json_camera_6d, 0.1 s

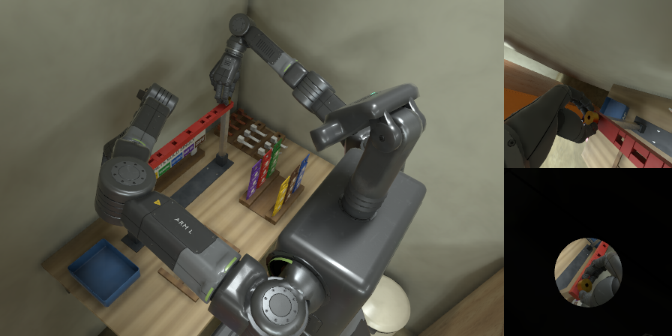R -81 -226 1273, -11 65 75, -44 64 -63, 20, tips 15 29 124, 23 64 125, 6 64 125, -10 43 56, -22 42 51. L -331 14 1018, -6 80 60, 90 -21 37, 21, tips 16 -29 124, 24 -64 125, 7 -65 125, -10 -43 55, -22 -42 51. Base. Camera 1127, 11 -66 -74
{"right": {"position": [-0.081, -0.226, 1.273], "rotation": [0.891, 0.398, -0.220, -0.442, 0.643, -0.626], "gripper": 0.020, "thumb": [0.015, 0.029, 0.124], "index": [0.023, 0.064, 0.125], "middle": [0.006, 0.064, 0.125], "ring": [-0.010, 0.043, 0.056], "little": [-0.022, 0.042, 0.051]}, "left": {"position": [-0.331, 0.014, 1.018], "rotation": [-0.427, -0.561, 0.709, 0.903, -0.214, 0.373], "gripper": 0.021, "thumb": [0.016, -0.029, 0.124], "index": [0.024, -0.064, 0.125], "middle": [0.007, -0.065, 0.125], "ring": [-0.010, -0.043, 0.055], "little": [-0.022, -0.042, 0.051]}, "base": [0.000, 0.000, 0.000]}

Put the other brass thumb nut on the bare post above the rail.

{"right": {"position": [-0.081, -0.227, 1.272], "rotation": [0.891, 0.398, -0.219, -0.442, 0.643, -0.626], "gripper": 0.005, "thumb": [0.018, 0.047, 0.119], "index": [0.022, 0.055, 0.122], "middle": [0.005, 0.057, 0.122], "ring": [-0.011, 0.042, 0.056], "little": [-0.021, 0.042, 0.051]}, "left": {"position": [-0.331, 0.013, 1.016], "rotation": [-0.427, -0.561, 0.709, 0.903, -0.214, 0.373], "gripper": 0.006, "thumb": [0.019, -0.048, 0.118], "index": [0.022, -0.054, 0.122], "middle": [0.007, -0.058, 0.122], "ring": [-0.010, -0.043, 0.056], "little": [-0.021, -0.042, 0.051]}, "base": [0.000, 0.000, 0.000]}
